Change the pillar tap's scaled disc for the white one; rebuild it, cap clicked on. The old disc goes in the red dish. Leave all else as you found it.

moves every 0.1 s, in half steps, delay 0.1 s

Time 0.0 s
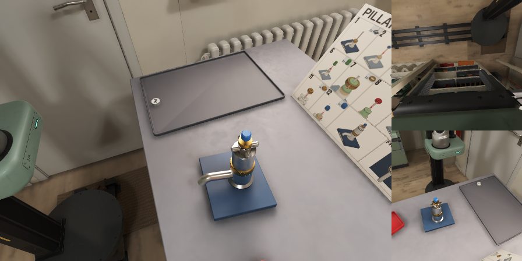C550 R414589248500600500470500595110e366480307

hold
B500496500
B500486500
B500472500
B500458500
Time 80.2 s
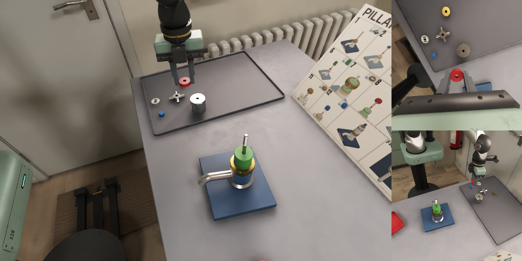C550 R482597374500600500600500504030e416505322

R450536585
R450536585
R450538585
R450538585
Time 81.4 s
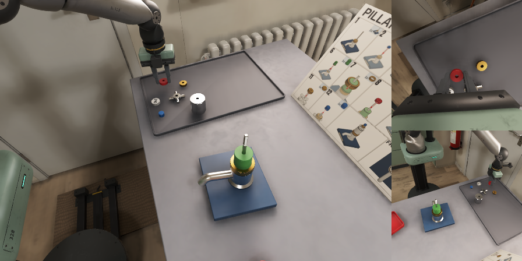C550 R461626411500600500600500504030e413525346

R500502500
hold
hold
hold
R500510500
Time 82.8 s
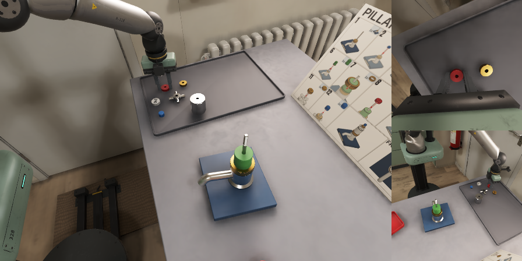C550 R461632411500600500600500504030e414529348

hold
hold
hold
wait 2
R500486500
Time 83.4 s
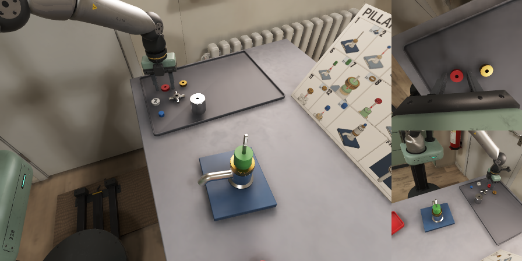C550 R461632411500600500600500504047e414529348

R500468500
R501442498
R504422495500496500500
R515420477504478501500
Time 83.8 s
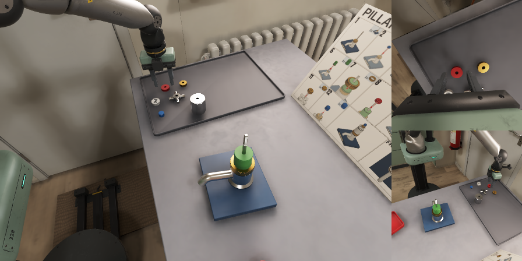C550 R461623411500600500600500505047e412523345

R528430454506460502500
R539446437508448502500
R542458429509440505500
R545464424509436505500
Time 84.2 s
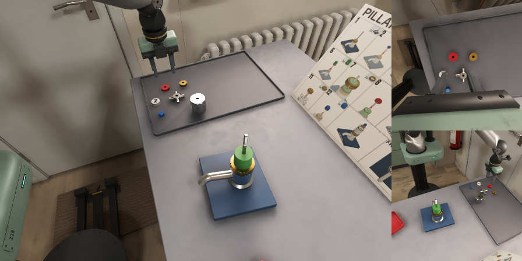C550 R467609400498600505593500536047e417512331

R545464424508434507500
R543464423508434509500
R546464422508434509500e542498433
R544464421506436508500e541504439
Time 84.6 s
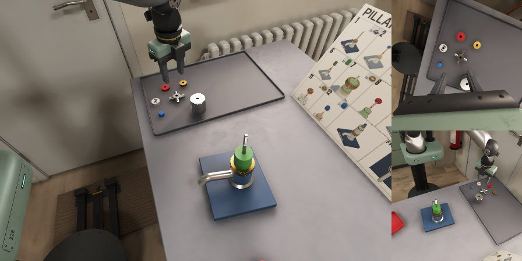C550 R477601383490599509564500577047e425509316

R544466421504436509500
R544466421503434511500
R544466419503434511500
R544466419501436511500
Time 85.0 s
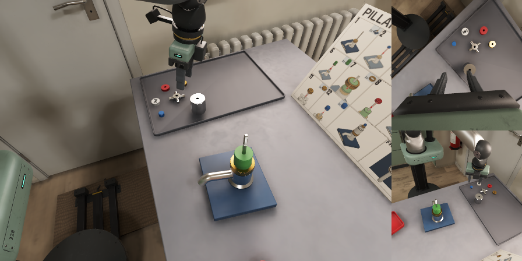C550 R487593366479598504520500598047e433512306

R543466419499436510500
R543468417497434512500
R545466417497434512523
R547468418495436511500
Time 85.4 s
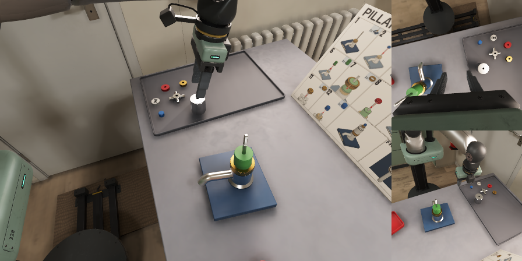C550 R497585347472596491470500595047e439519303

R547470416493436508500
R547472416493434508500
R549474417491434508500
R548484420490438505500
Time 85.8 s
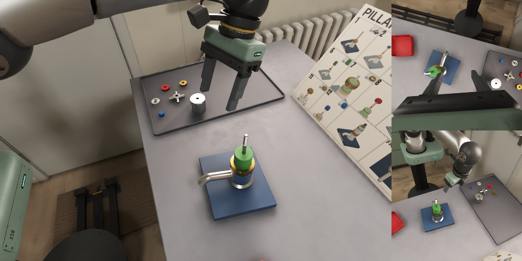C550 R507578329474593474428499570070e443525302

R544494427491442504500
R535510444493454504500
R526526462495470503500
R514530481496484499500
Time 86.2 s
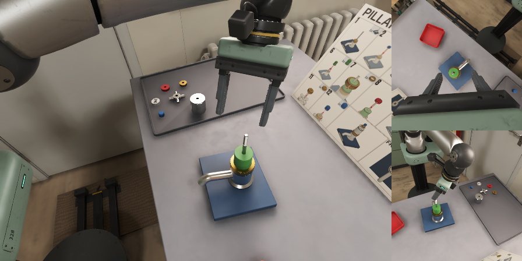C550 R516579314483590460407499538070e444526299

R504522493498494499500
hold
R502504501
hold
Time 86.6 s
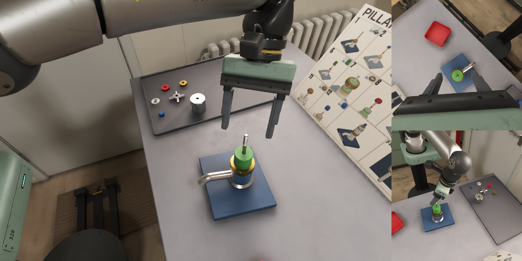C550 R517583313485590459406500533070e444526299

hold
hold
hold
R500512500
R500526500
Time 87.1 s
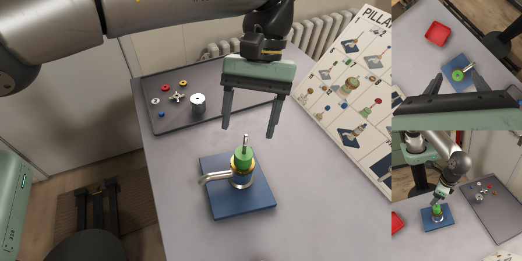C550 R517583313485590459406500533070e444526299

R500548500
R500566500e510514488
R500576500
R500574500
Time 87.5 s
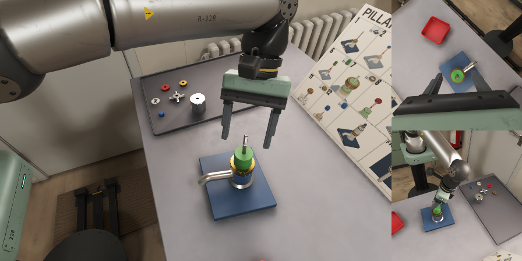C550 R517595313485590458406500534070e446529297

R500566500
R500554500
R500542500
R500532500
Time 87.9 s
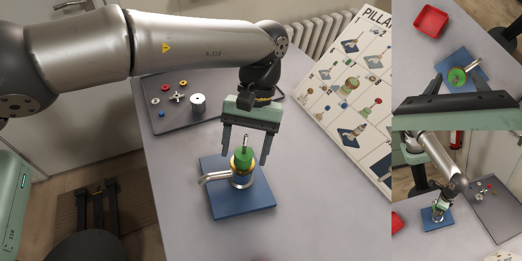C550 R517608313485590458406500534070e448533297

R500522500
R500514500
hold
hold
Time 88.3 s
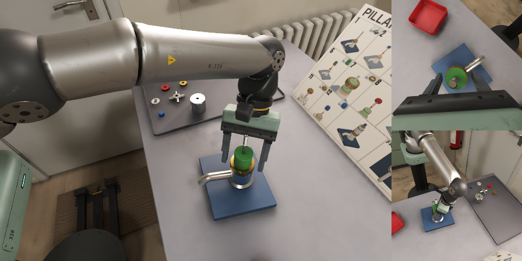C550 R517613313485590459406500534070e449534297

R500500500500500500460
R500500500500500500460
R500500500500500500460
R500500500500500500490
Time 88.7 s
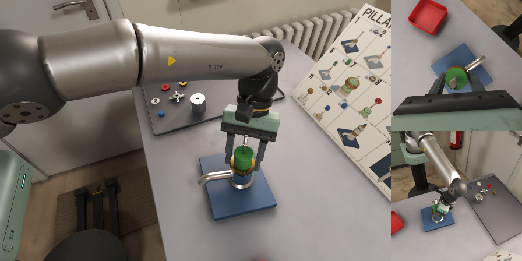C550 R517613313485590459406500534054e449534297

R500500500500500500490
R500500500500500500490
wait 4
R502500501500478500500
R502500501500454500500
R502500499500430500500
R504500499500414500500e472438467
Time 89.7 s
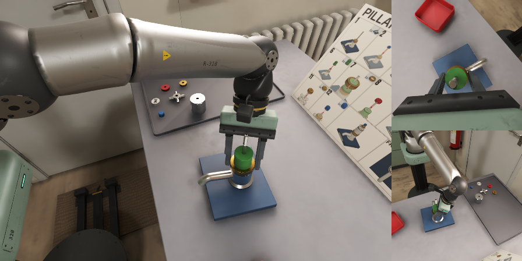C550 R517613313495590456401500511054e446527296

R504500501502406501500
R506500502502404501500
R506500502500404500500
R503500503501404498500
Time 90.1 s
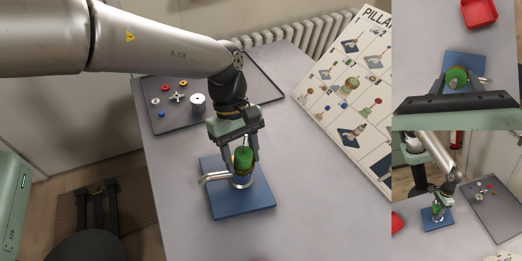C550 R518613313525590464418499442054e439514286

R503500503502404501500
R503500505502408501500e481478428
R501500504502424501500
R501500502502446501500
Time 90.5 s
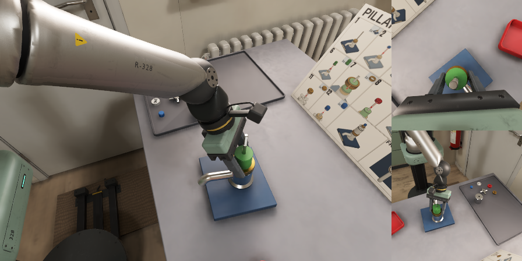C550 R519613314543590489476499403053e435509273

R499500502502472501500
hold
hold
R500500500502500501515
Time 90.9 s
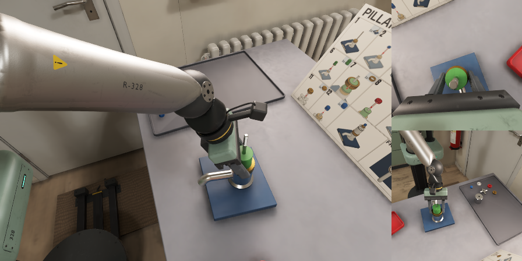C550 R519613314544590497494499400053e434509270

hold
hold
hold
R500500500500504500500
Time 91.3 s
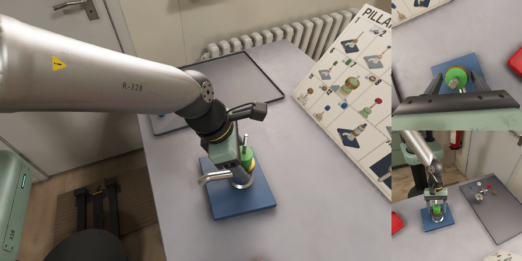C550 R519613314544590498495500400068e434509269

R500500500500522500500
R501500498500542500500
R501500498500566500500
R499500496500586500500
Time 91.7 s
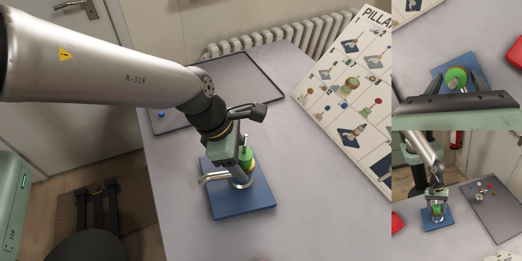C550 R519613313542590488472500404068e435509277

R499500498500594500500e524530561
R497500497498596499500
R497500497498596501500
R496500501500594500500
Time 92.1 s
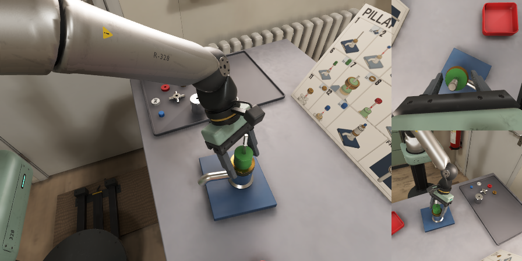C550 R518613313524590463416500446068e441517290

R496500499500594500500
R496500499500594500500e533570528
R496502501500594500500
R496502501499594502500
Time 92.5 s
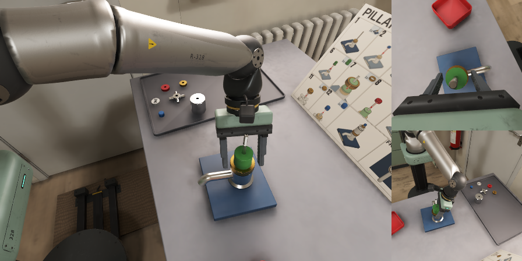C550 R517612313493590457401500516068e447532297

R495500503499594502500
R498502501500592500500
R498500499500574500500
R498502499499552502500
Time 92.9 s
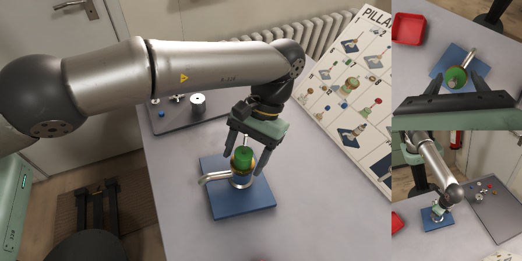C550 R517612313467590472434500576068e453547298

R498502499500528500500
R500502500500510500460
R500498500500500500460
R500500500500498500460
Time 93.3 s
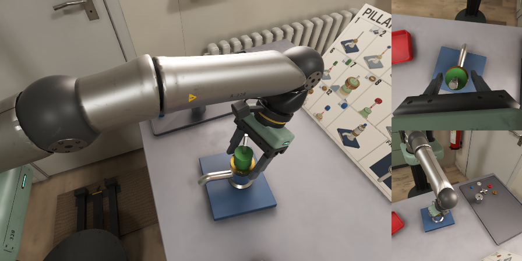C550 R516613313462590478450500586055e453550298

R500500500500500500490
R500500500500496500490
R500500500500478500490
R502500499500454500500
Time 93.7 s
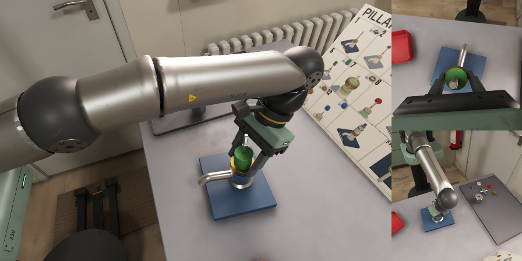C550 R516613313463590477446500584054e453548298

R502500499500428500500
R502500499500408500500e475424493
R504500499500398500500
R504500499500396500500
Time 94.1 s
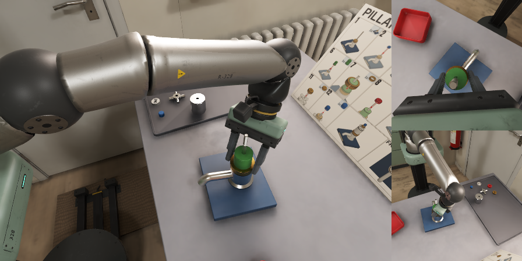C550 R517613313482590460409499541054e449534297

R504500499501398498500
R506500502501398498500
R506500502501396498500e465432454
R506500502501396498500
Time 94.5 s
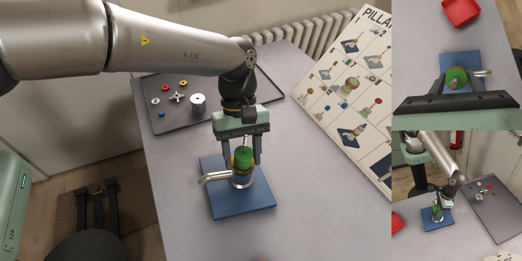C550 R518613313515590459407499464054e441518290

R505500504501398498500
R503500503502398501500
R503500505502396501500e477472420
R501500504502398499500
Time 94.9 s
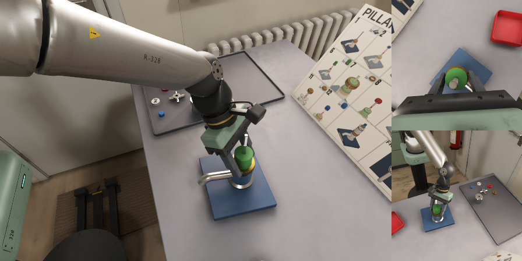C550 R519613313539590482460499408054e435509276

R501500504502402499500
R499500504502408501500
R499500504502422501500
R499500504502440501500
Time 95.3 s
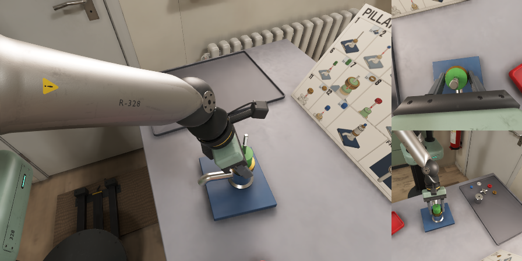C550 R519612314542590512531499405054e435513256

R499500502502464501500
hold
hold
R500500500502500501515
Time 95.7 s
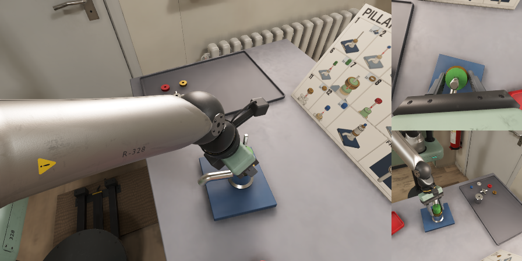C550 R519612314538590521551499414054e436516251

hold
hold
hold
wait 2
R500500500502502501500
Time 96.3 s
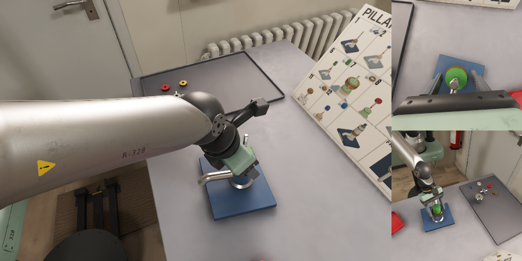C550 R519612314538590522551499414069e436517250

R500500500502518501500e497490516
R500500500500540500500
R501500498500562500500
R501498496500582500500
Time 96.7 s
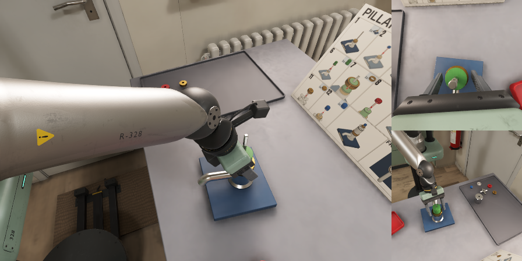C550 R519613314542590511525500403069e434511260

R501498496500594500500e500478600
R501498496498600499500
R500500494498604501500
R497500497499604502500
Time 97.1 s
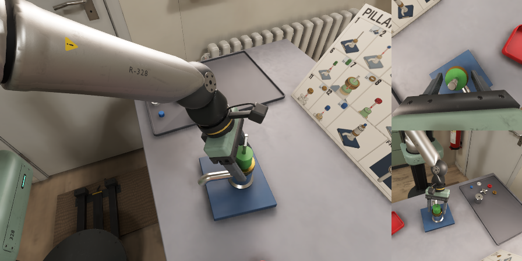C550 R519612313538590480453500412069e436510280

R497500497500604500500
R495502496498604499500e534554556
R494502498498602501500
R494502498499602502500
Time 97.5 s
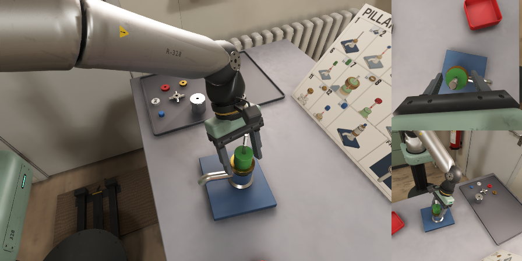C550 R518612312512590458404500472069e442520292

R496500501500602500500
R496502501498602499500
R496502501500602500500
R496502501500602500500
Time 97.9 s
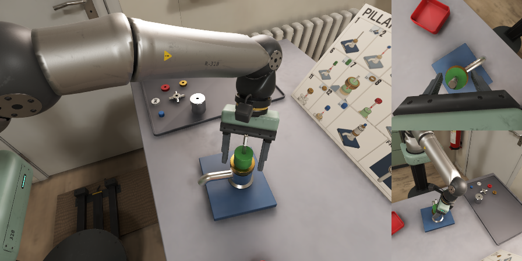C550 R517612313479590462412500548069e449537299

R498500501499588502500
R499500502499566502500
R499500502500540500500
R498500499500516500460
